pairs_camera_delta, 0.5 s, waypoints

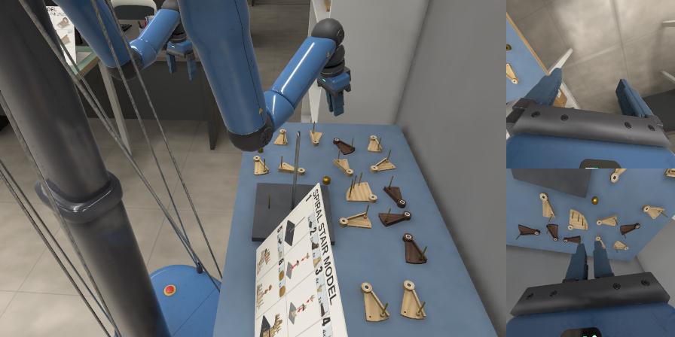R 238 -172 985, 26 68 68, -36 -59 72, 16. L -268 -365 1308, 2 77 64, -81 -37 47, 94. Base. Camera 1544, -2 -77 -64

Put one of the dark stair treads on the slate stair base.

R: position x=+83 y=+157 z=+10 rotation rx=+2.0 ry=+21.4 rz=+6.1 | L: position x=+0 y=+0 z=+0 | base forward=+0 left=+0 turn_left=+0.0
